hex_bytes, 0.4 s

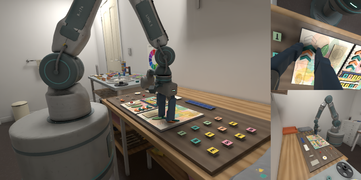R 98 262 620, -5 100 8, -47 -9 88, 39. Camera 319, -2 23 97, 100 7 0

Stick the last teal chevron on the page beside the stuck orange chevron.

8027E380A8008008009D8
